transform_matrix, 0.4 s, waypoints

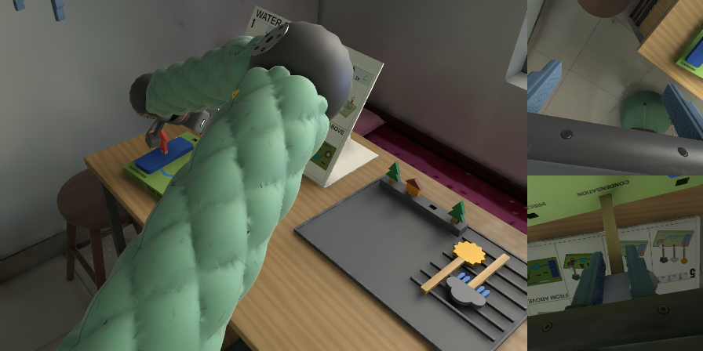R 945 137 108, 68 -17 -71, 24 97 0, 24. L 875 523 336, 0 0 -100, 0 -100 0, 110. Camera 123 -431 776, 69 36 -63, 47 -88 0
right matrix: -0.687 0.243 0.685 0.945 0.169 0.970 -0.174 0.137 -0.707 -0.004 -0.707 0.108; gripper: 0.024
left matrix: 1.000 0.000 -0.002 0.875 0.000 -1.000 0.001 0.523 -0.002 -0.001 -1.000 0.336; gripper: 0.110

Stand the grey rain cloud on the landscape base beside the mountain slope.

right matrix: -0.694 0.250 0.675 0.917 0.180 0.968 -0.173 0.139 -0.697 0.002 -0.717 0.149; gripper: 0.025
left matrix: 1.000 0.000 -0.001 0.875 0.000 -1.000 0.002 0.523 -0.001 -0.002 -1.000 0.336
